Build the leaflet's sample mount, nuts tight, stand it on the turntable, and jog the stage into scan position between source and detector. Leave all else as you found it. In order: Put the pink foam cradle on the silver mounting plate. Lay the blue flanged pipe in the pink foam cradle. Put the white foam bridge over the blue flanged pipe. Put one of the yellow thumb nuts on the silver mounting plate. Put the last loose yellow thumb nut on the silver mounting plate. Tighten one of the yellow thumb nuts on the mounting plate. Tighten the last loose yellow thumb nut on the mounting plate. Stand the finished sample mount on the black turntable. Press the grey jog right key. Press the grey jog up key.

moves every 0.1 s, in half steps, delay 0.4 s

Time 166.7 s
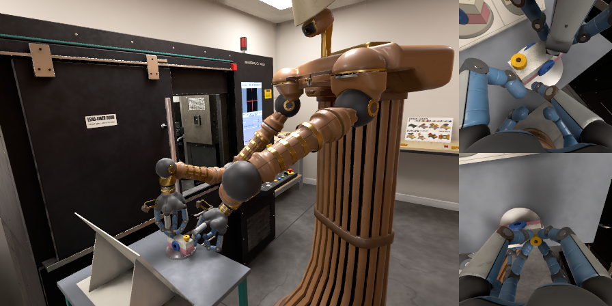C513 R431638494500600500500500600021t500481679i520500679m500521679r480500678e498599568 L455652491431570482434449555015t500501679i534500632m500466632r466500632e507556411

R502496502500484500500t500498499i502500499m500502499r498500499
R502494502500474500500t500497500i503500500m500503500r497500500
R502496500500444500500t500493500i507500499m500506500r493500500e479482515
R502498500500414500500r495500500
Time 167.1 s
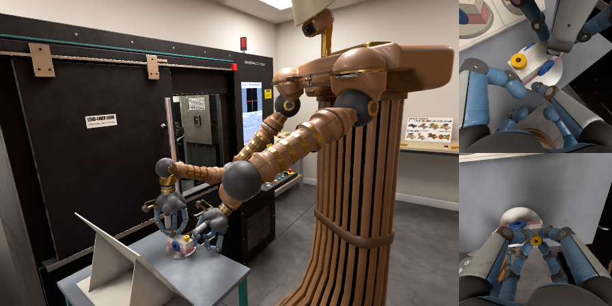C513 R431638494500600500495500600024t500479679i522500680m500523679r478500679e498598569 L455652491431570482434449555015t500500679i534500632m500466632r466500632e507556411

R500500502500402500500m500503500
R502498502500398500500e469470525
R502498502500398498500
R500498502500400498500
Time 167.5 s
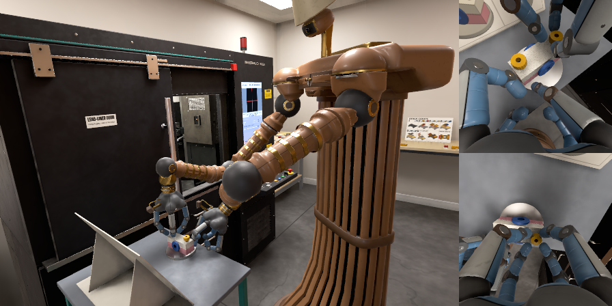C513 R431638494499600500455500589035t500473679i527500679m500528679r473500678e495596572 L455652491431570482434449555014t500500679i534500632m500466632r466500632e507556411

R502498500500400500500e470464521 Lt500495498
R502498500500398500500r499500501
R500498500500398498500
R500498500500400498500e473462516
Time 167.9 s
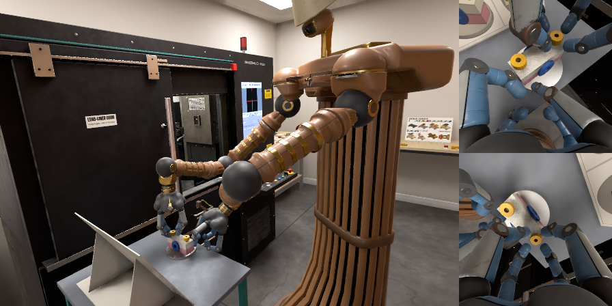C513 R431638494500600500403500523038t500472679i529500678m500529679r472500678e490590578 L455652491431570482434449555014t500500679i534500632m500466632r466500632e507556411

R502498500500400500500 Lt500497498
R502498500500398500500
R502498500500398498500e474462514 Lt500498498
R502498502500400498500
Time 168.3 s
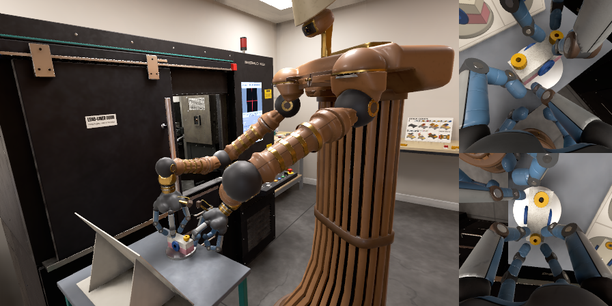C513 R431638494499600500415500447038t500472679i529500678m500529679r471500679e484582583 L455652491431570482434449555013t500499679i534500632m500466632r466500632e507556411

R502498500500400500500 Lt500497497
R502498500500398500500e479462507
R502498502500400500500
R500498500500404500500 Lt500497498
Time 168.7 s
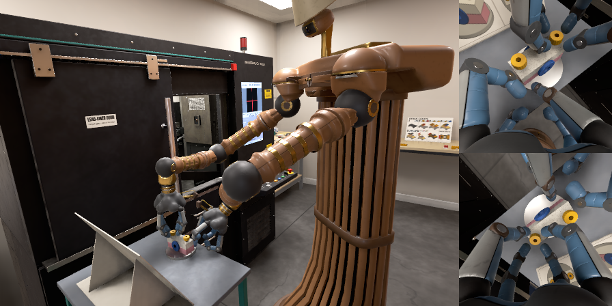C513 R431638494500600500477500403038t500472679i529500678m500529679r471500679e479574587 L455652491431570482434449555015t500500679i534500632m500466632r466500632e507556411

R502498500500404500500e480462502 Lt500497499
R502498500500404500500
R502496500500404500500
R502498500500404500500 Lt500495498
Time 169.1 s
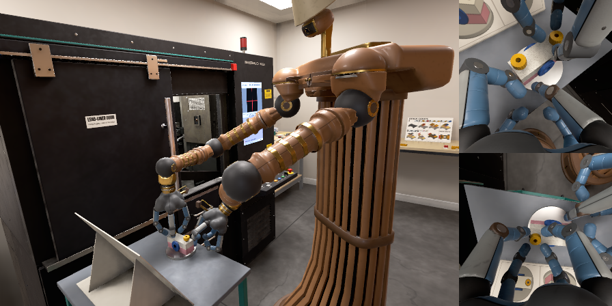C513 R431638494499600500542500409038t500472679i529500678m500529679r471500679e475567589 L455652491431570482434449555015t500501678i534500632m500466632r466500632e507556411

R502498500500404500500e485468497
R502498500500404500500
R502498500500404500500
R502498500500404498500 Lt500497498
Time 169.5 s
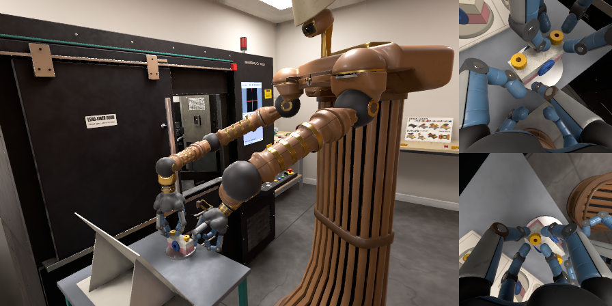C513 R431638494499600500592501462038t500472679i529500678m500529679r471500679e472560590 L455652491431570482434449555015t500500679i534500632m500466632r466500632e507556411

R500498502500404500500e489472496
R502498500500404500500
R502500500500414500500 Lt500497497
R502504500500438500500
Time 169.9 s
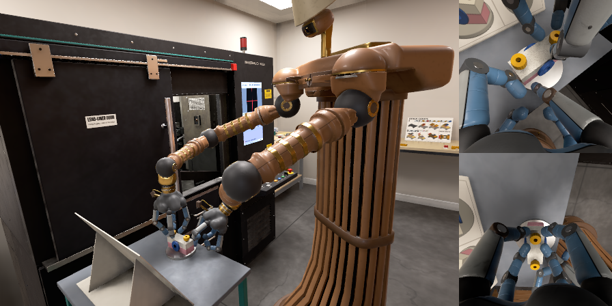C513 R431638494500600500590500543038t500472679i529500678m500529679r471500679e469554591 L455652491431570482434449555014t500500679i534500632m500466632r466500632e507556411

R502504502500466500500
R502500500500486500500 Lt500495497
Lt500498499
hold
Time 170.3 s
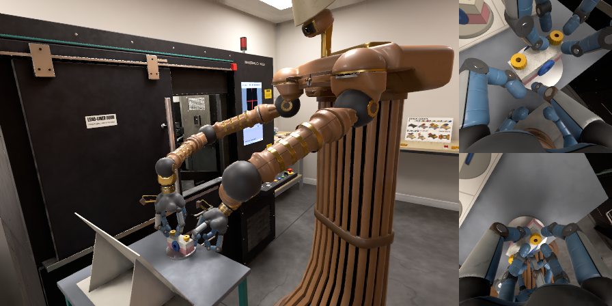C513 R431638494500600500556500583038t500472679i529500678m500529679r471500679e467549590 L455652491431570482434449555015t500501678i534500632m500466632r466500632e507556411

Lt500497499
Lt500497499
Lt500495498
R502500500
hold
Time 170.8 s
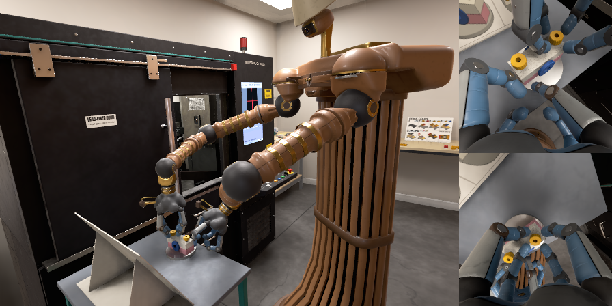C513 R431638494500600500551500586038t500472679i529500678m500529679r471500679e467549590 L455652491431570482434449555015t500501679i534500632m500466632r466500632e507556411

R502500500
hold
hold
Rt500502500i499500500m500498500r503500500
R502498500500502500500t500504500i496500500m500495500r506500500
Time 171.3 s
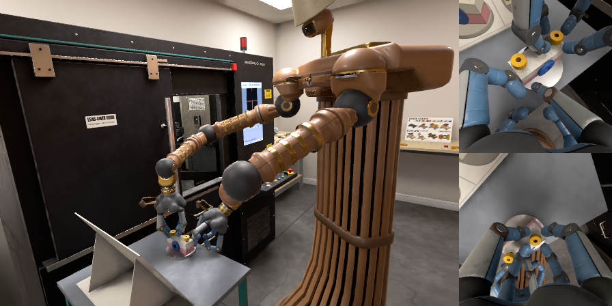C513 R431639494500600500551500586037t500472679i529500678m500529679r471500679e467549590 L455652491431570482434449555014t500500679i534500632m500466632r466500632e507556411

R502498500500504500500t500504500e496494493
R502500500500506500500t500504500i496500500m500495500r506500499
R502500500500506500500t500504500i496500500m500495500r506500499
R502500500500514500500t500504500i496500500m500495500r505500500
R502498500500546500500t500504500i495500500m500494500r505500500
R502498500500580500500t500499500i495500500m500499500r499500500
